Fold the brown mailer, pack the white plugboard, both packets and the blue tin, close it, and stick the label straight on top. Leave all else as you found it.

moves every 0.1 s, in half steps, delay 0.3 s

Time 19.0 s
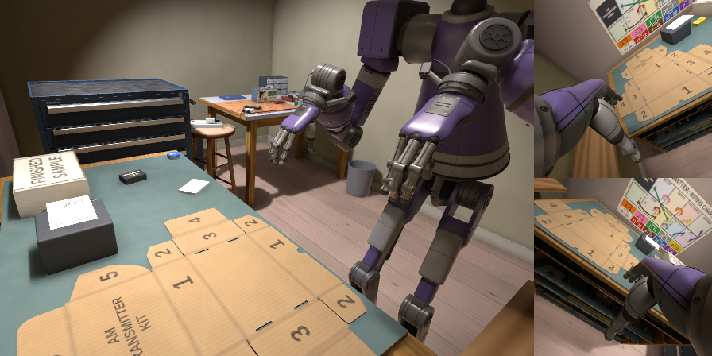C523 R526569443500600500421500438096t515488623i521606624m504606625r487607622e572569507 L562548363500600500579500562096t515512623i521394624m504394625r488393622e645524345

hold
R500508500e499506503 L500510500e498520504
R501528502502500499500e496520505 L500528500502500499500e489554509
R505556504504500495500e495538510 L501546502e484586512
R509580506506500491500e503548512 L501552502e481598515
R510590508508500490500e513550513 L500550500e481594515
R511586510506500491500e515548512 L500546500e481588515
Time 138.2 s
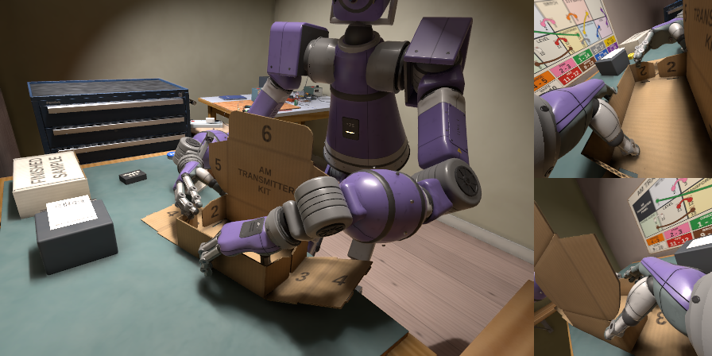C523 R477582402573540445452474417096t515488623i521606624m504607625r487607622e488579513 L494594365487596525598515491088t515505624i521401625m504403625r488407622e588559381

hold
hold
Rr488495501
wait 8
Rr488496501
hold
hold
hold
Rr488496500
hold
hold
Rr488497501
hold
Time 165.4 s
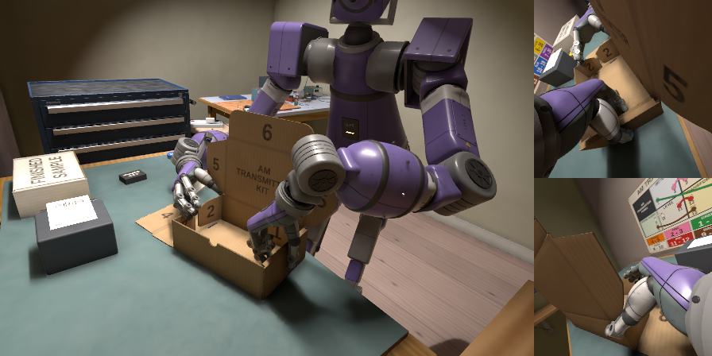C523 R477582401574540445452474416096t515490622i521606624m504607625r488607621e487579512 L512593368517598488580479443036t515480624i524428625m506429625r490458559e590554377

Lt501493499m500501500
Lr500500499
hold
Rt501502501 Lt501494499
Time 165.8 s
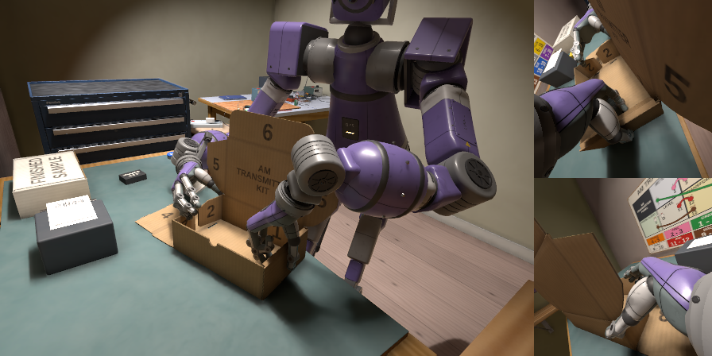C523 R477582401574540445452474416096t514490622i521606624m504607625r488607621e487579512 L512593368517598488580479443037t515480624i524428625m506428625r490459562e590555377

hold
R500504500t501502501 Lt501495499
R500504500500500500500
R499502498
R499500498498500501500 Lt501494500
R499500498r498497501 Lt501493499
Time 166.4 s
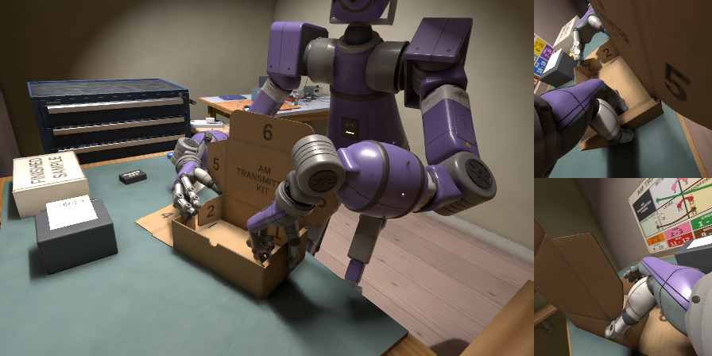C523 R477582401574540445452474416096t515489622i521606624m504607625r488607622e487579512 L512593368517598488580480443036t515480624i524428625m506428625r490459561e590555377

Lr500499499
Lt500496499
Rr499499501 Lt500497500
Lr500501501
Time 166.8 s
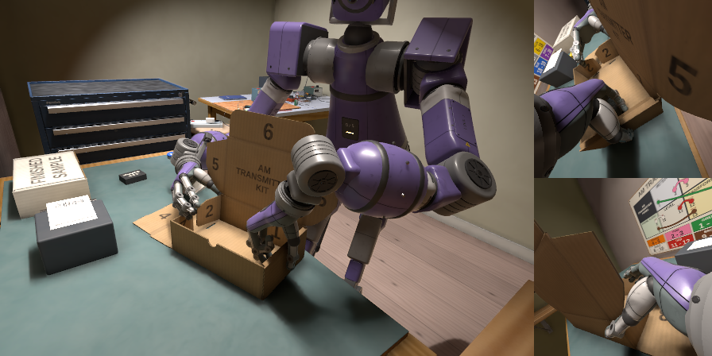C523 R476582401573540445453472416096t515490623i521606624m504607625r486605622e488579512 L512593368517598488580479443035t515479624i524428625m506428625r490458560e590555377

Rr500499501 Lr500501502
Rt501502500r500499500 Lt500497500i499500500
Lm500499500
Rt502502500r500499500 Lt500498499r500500501
Li501500500r500500502
Li501499500
Lt500494500i501500500m500501500
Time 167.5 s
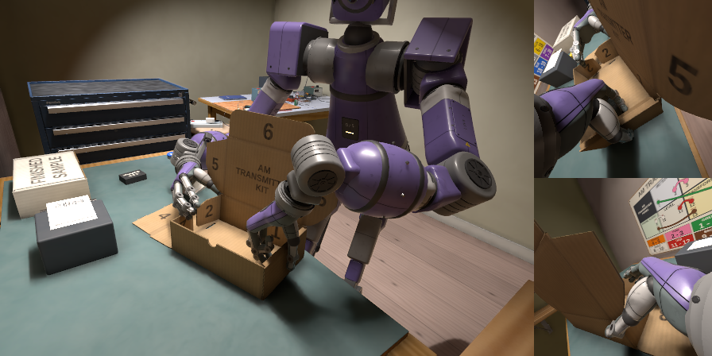C523 R476582401573540445453472416096t515491622i521606624m504607625r487606622e488579512 L512593368517598488580480443036t515480625i523428625m506428625r490459562e590555377

Lt500492499i500502500m500503500r500500499
Rr500500499 Lt501483497i499507499m500507499r500500498
L499500498t503471491i499513497m499512496r500500497
L499500498t504462485i498517495m499516493r500500497
L502498499500498500500t504467487
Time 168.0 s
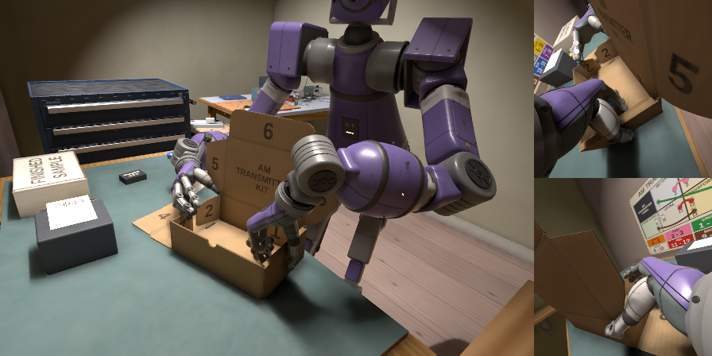C523 R477582401573540445452472416096t516491622i521606624m504607625r487606622e488579512 L512593368517598488580479443035t515479624i524428625m506428625r490459563e590555377

Rr499499501 L502498499t504468486i499511497m500510497r500499497
L503498498t504468486m500505501
L504496495t505467485i500507499m500505501r500499498
Rr497497502 L504496495t505467485i499507499m500505500
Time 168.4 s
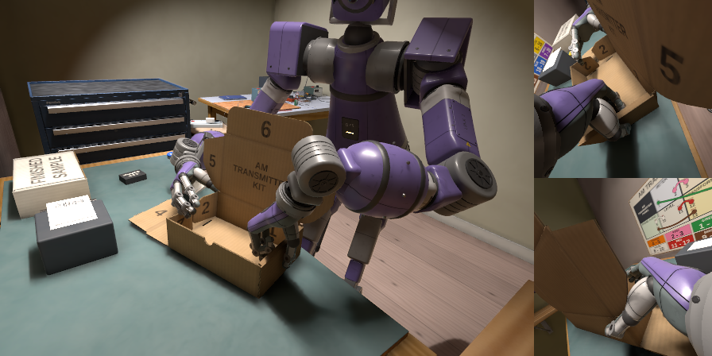C523 R476581401573540445453472417096t516492622i521606624m504607625r489608620e488579512 L513593367518598488580478444008t515467622i522443621m505444619r490457561e590554377

L504496495t505467484i499507498m500506498r500500498
L506498494i499508497
R500502500r497496501 L506498494r500501498
L507498496
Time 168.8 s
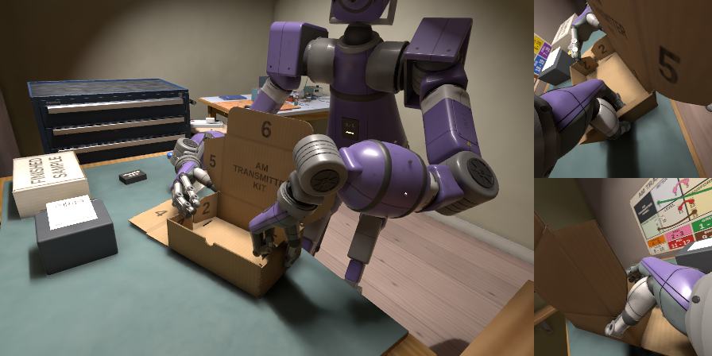C523 R476582401573540445453472417096t516492622i521606624m504607625r488608621e488579512 L514593366518598487579478443004t515464623i522445623m506445622r490454561e591554377

Rt500499501r499499500 L505498497t504469484
Rt499497501r501501499 Lt502470484i498512495
Rt499496500r502502499 L503500498501500502500r500501499
L503498498503500505500
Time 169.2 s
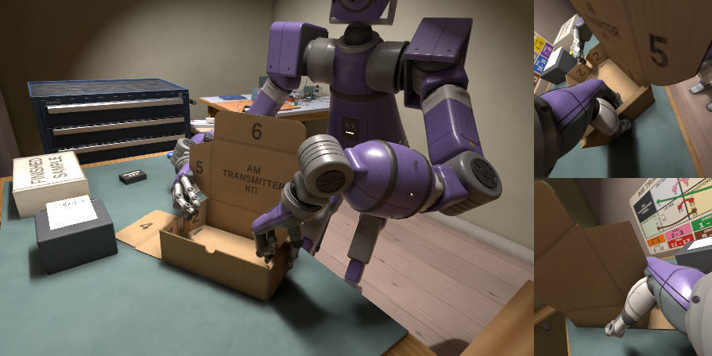C523 R477582401574540445452473416096t517492623i521606624m504607625r486605622e488579512 L515592365517598488580479444004t517463622i523442623m506444622r489454560e592554376

Rt499499500 L503502498505500508500
L502512499505500508500
L503520498504500507500
L503522498504500507500
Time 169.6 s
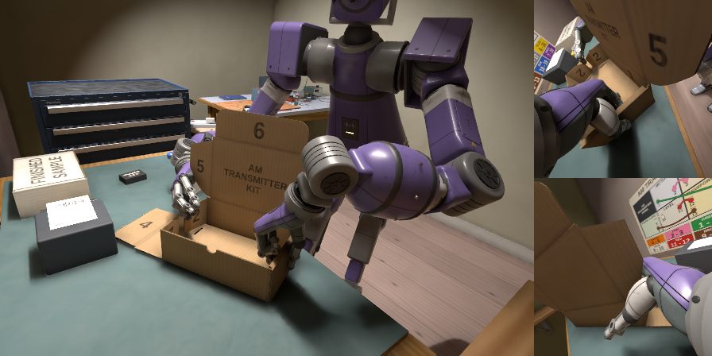C523 R477582401573540445452473416096t515488623i521606624m504607625r487607621e488579512 L515592365514598490581482443004t517463622i523443623m506444622r489455560e594555377

L503528498
Lt503470485m499508496r500501499
hold
Rr499498501 L505526497504498500500
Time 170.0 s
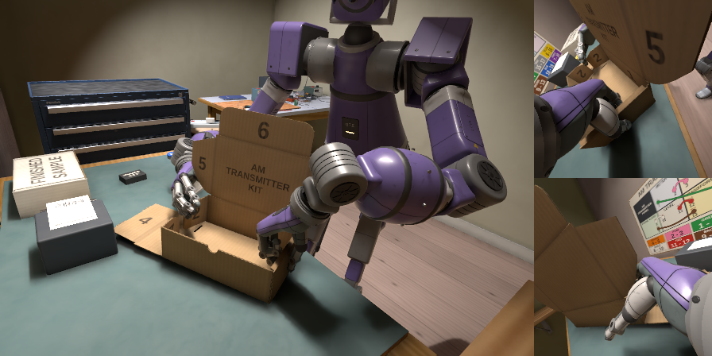C523 R477582401573540445452472417096t515488623i521606624m504607625r488608621e488579512 L515593365510599491581487443004t517463623i523444623m506446621r489454559e595556377

hold
hold
R492498488495492503500r500497501
R484494479493484507500
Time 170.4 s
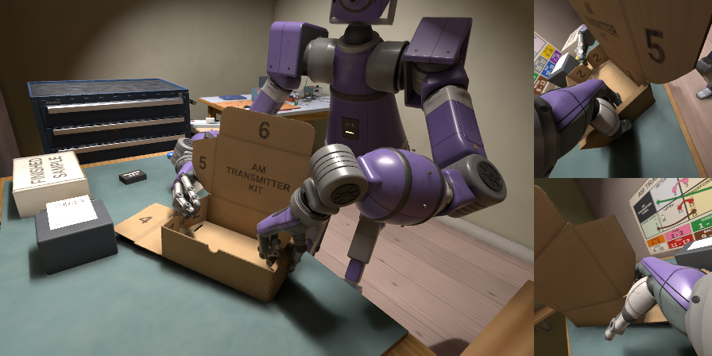C523 R477582401573540445452472417096t515488623i521606624m504607625r487609621e488579512 L515593365509599492581488443003t518464623i523444622m505447621r489455558e595556377

R479490475489480509500 L503524498
R479492475489482509500r500501500
R482500483489486505500 L502520499
R485506488489488502500 L502516499501500497500
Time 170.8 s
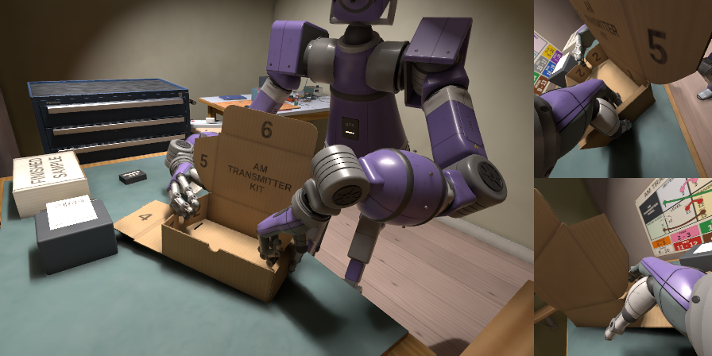C523 R474581399577540450462466414096t515488623i521606624m504607625r487606622e485578505 L516593365509599492581488443003t518464623i523444622m505446621r489455558e596556377

R486510493490490499500 L500512500499500498500
R487510494492492498500 L499508498
R492508495494496499500
hold
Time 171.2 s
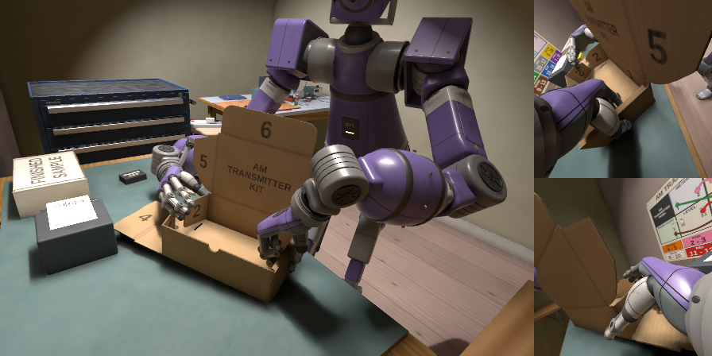C523 R471581396580538454471459414096t515488623i521606624m504607625r487607622e483577497 L515593365510599492581487443003t518464623i523444623m505446621r489454558e595556377

L500508500
hold
hold
hold
R500502500r500500499
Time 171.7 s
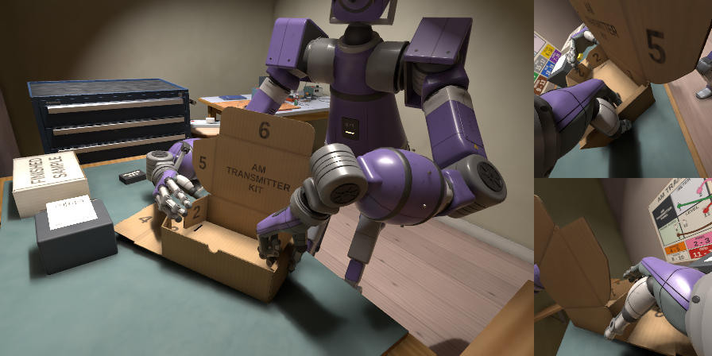C523 R470582396581537455472456414096t515488623i521606624m504607625r488607622e482577495 L515593365510599492581487443003t518464623i523444623m505446621r489454559e595556377

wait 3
Rr499500500 Lt502472487i499509497m501506497
L498508501t500480492i499505499m501502499r500501499
Lt500485494i499503499m501500500
Rr500500501 L498508501t499488496i499501500m500498501
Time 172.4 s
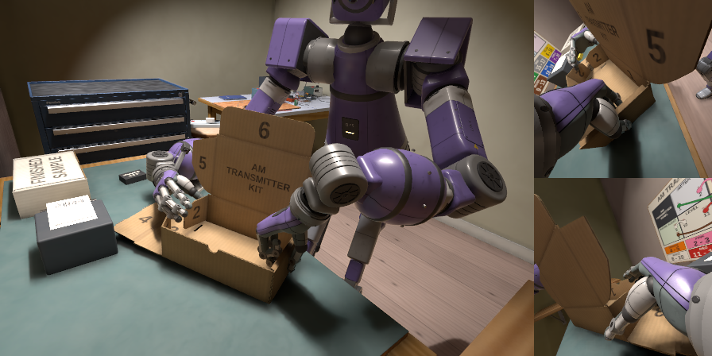C523 R471582396581537455472457414096t515488623i521606624m504607625r488607621e482577495 L515593365510599492581487443003t518464623i523444623m505446621r489454559e595556377

Lt499490497i500500499m500497501
Lt499492497i500499500m500497501
Lt499493498m500497501r500501499
Lt499494498i500499501
Lt498495499m500498501r500501499
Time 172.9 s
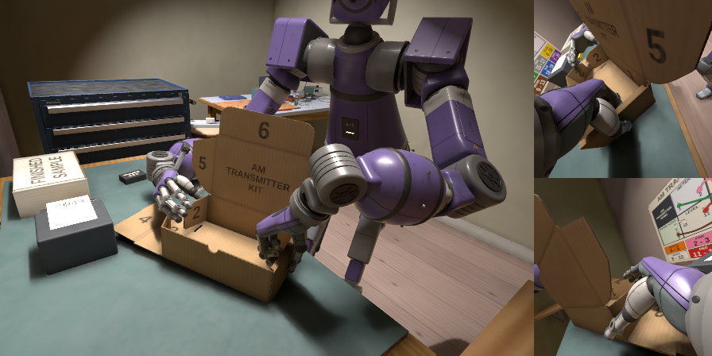C523 R471582396581537455472457414096t515488623i521606624m504607625r487607622e482577495 L515593365510599492581487443007t518465623i522442623m506443622r489455558e595556377

hold
Lt499495499
R500500500498500501500 Lt499493498i500502499m500501500r501501499
R501498502492500503500
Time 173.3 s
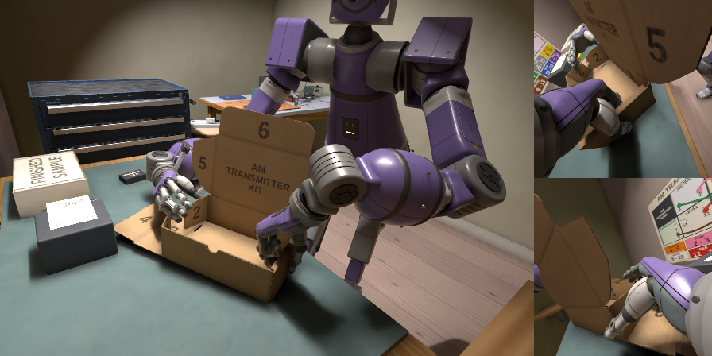C523 R470582396581537455472457414096t515488623i521606624m504607625r487607622e482577495 L515594365510599492581487443011t517466624i523440624m506441623r489455557e595556377

R502496503488500503500 Li500502500
R502494506484500505500 Lr500501499
R500494504486500504500
R501496502492500503500 Lt499494499
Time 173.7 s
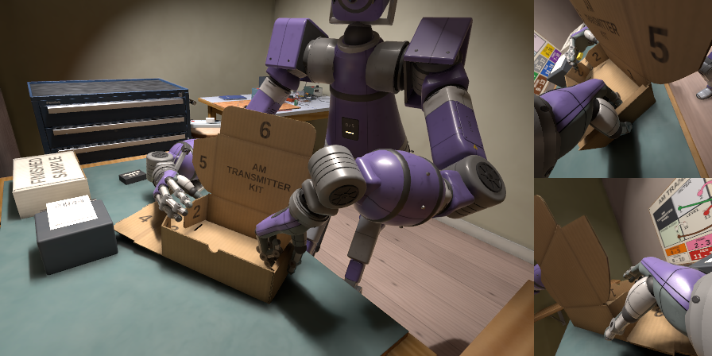C523 R471582396581536454473453416096t515488623i521606624m504607625r487607622e483577495 L515594365510599492581487443010t517466624i523441624m506442623r490456557e595556377

hold
hold
R500502500 Lt500493498i500502499
hold
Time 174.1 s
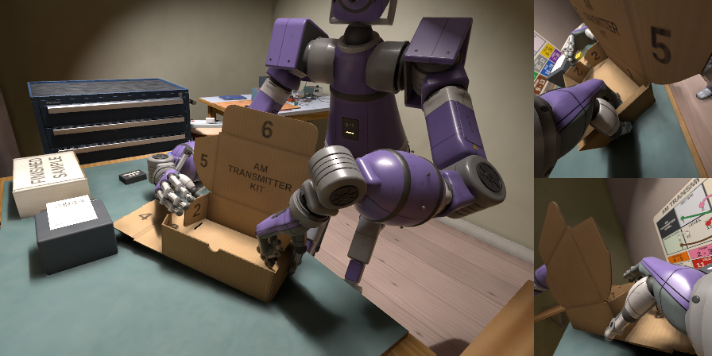C523 R471580397580535451474446420096t515488623i521606624m504607625r487607622e485579494 L515594365510599492581487443010t517466624i523441624m506442623r490456556e595556377

L497502499498500497500
L496502500496500493500i500502500
L494502502496500490500
L497502502496500490500
L497502502496500490500
L497502502496500493500
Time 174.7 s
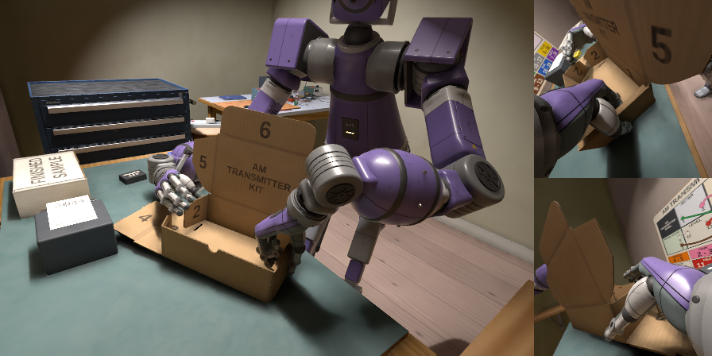C523 R471581397580535451474446420096t515488623i521606624m504607625r487607622e485579495 L515594365514599490580483443009t517466624i523442624m506442623r490456556e593555377

L498502501498500497500t500493498
hold
hold
R495504492511500495500
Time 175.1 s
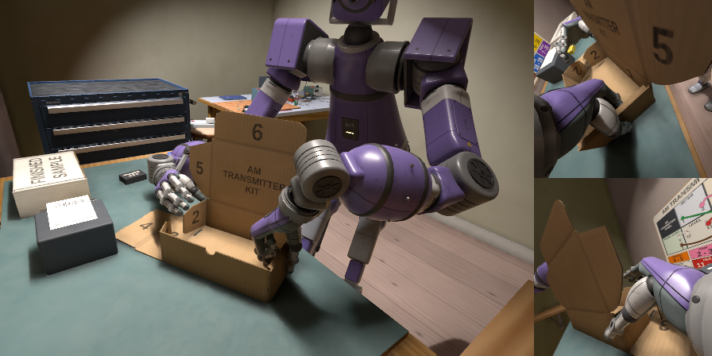C523 R471581397580535451474446420096t515488623i521606624m504607625r487607622e485579495 L514594365520597487579477443009t517466624i523442624m506442623r490456556e591554377

R491506482525500491500 Li500502499
R490506480528502492500
R493506485522502493500
R495504492 Lt501494499
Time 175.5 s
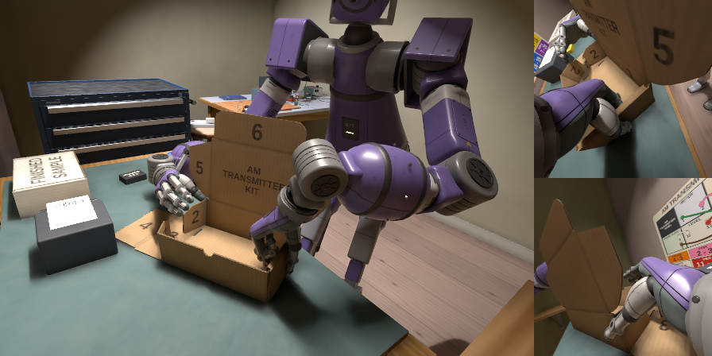C523 R470581396581535453473451417096t515488623i521606624m504607625r487607622e483577494 L514594365520597487579476443008t517466624i523442624m506442623r490456556e591554377

R497502495504500500500t498505502
Rt498506502
Rt498508502 Lt501493498m500501500
Rt497509503 Li499502500
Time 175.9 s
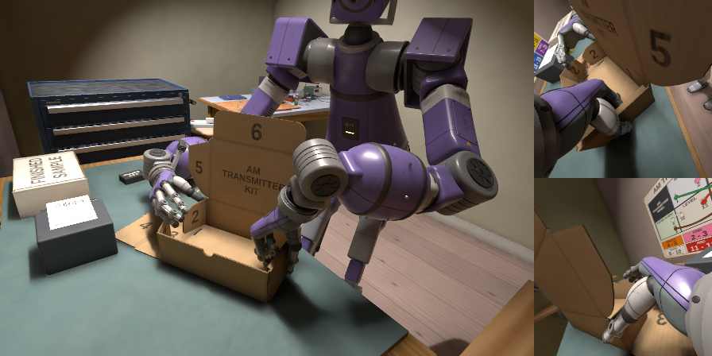C523 R469582394582538457470464412096t517483622i521606624m504607625r487607622e480576493 L514594365520597487579476443008t517465624i523442624m506442623r490456556e591554377

R497500495502500499500
R496502493505500497500t497508502
R495502492506500498500t497509502
R495502492506500498500t497509502
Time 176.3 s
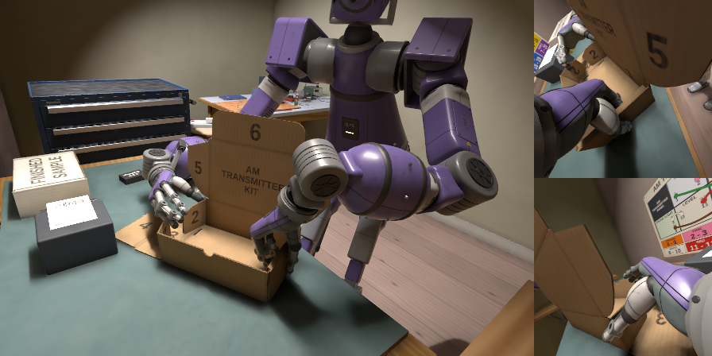C523 R469582394582538457470465411096t516485622i521606624m504607625r487607622e480575493 L515594365520597487579476443007t517465624i523442624m506443623r490456556e591554377

Rt497509502
hold
hold
Rr498500499
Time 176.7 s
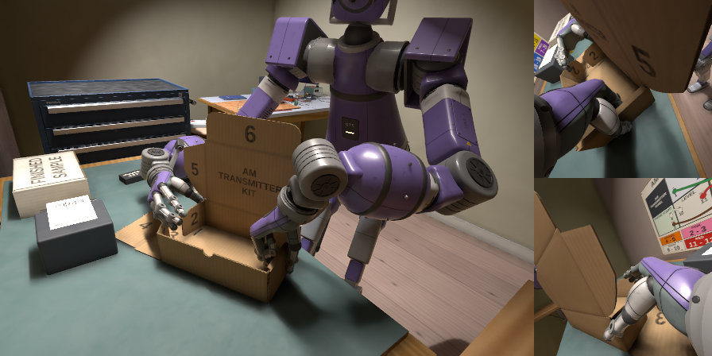C523 R469583393583539459470469410096t515487622i521606624m504607625r488607622e479575492 L514594365520597487579476443007t517465624i522443624m506443623r490456556e590554377

R498502497502500499500
hold
Rt498509502r498500500
hold
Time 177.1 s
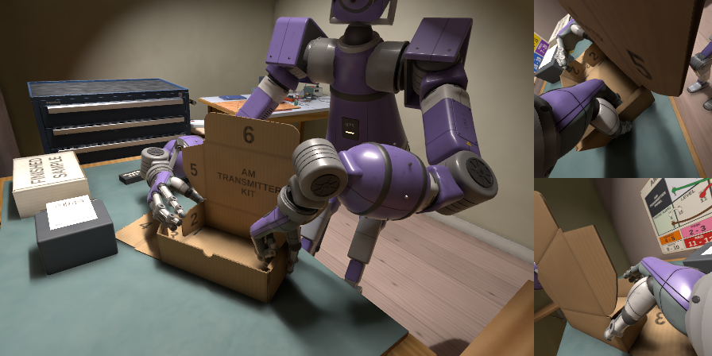C523 R469583393583539459470469410096t515487623i521606624m504607625r488607622e479575493 L514594365520597487579476443007t517465624i522443624m506443623r490456556e590554377

Rt498510502r498500501
Rt498509502r498499501
Rt497508501 Li500502499
Rt497506501
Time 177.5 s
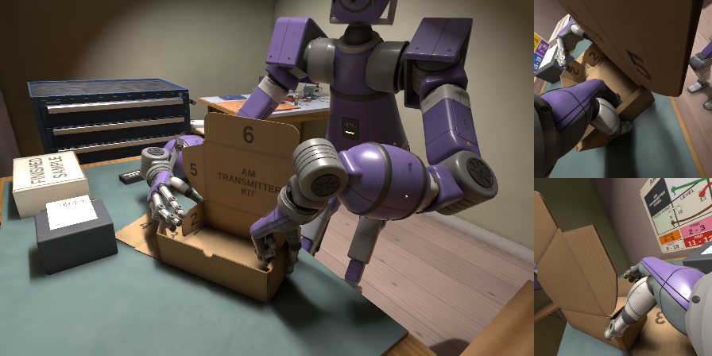C523 R469583393583539459469470410096t515488623i521606624m504607625r488608621e479575493 L514594365520597487579476443007t517465624i522443624m506443623r490456556e590554377

R498502497500500500500t497505501
Rt496504500
Rr499498501
hold
Rr499498501
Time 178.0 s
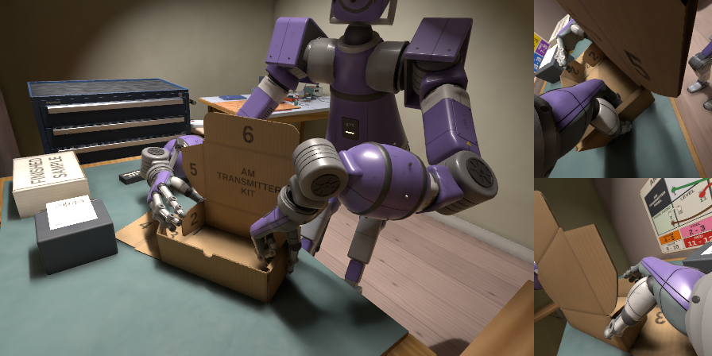C523 R469583393582539459469469410096t516488623i521606624m504607625r487608621e479575493 L514594365520597487579476443007t517465624i523443624m506443623r490456556e590554377

hold
Rr498498501
Lt502493498
hold
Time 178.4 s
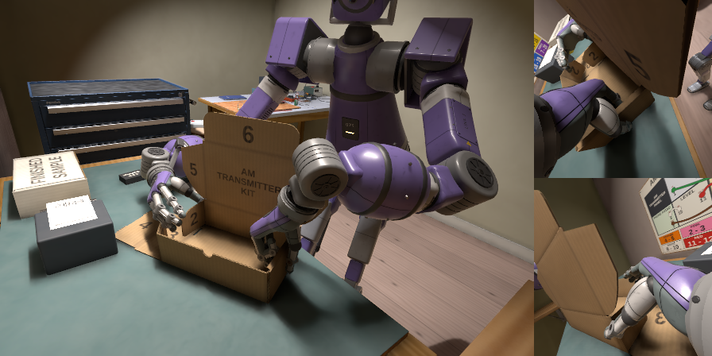C523 R469583392582539459469469410096t516488622i521606624m504607625r488607622e479575493 L515594365520597487579476443007t517465624i523443624m506443623r490456556e590554377

R496504498t496504501
Lt501493498i500503499
hold
Rt496506501
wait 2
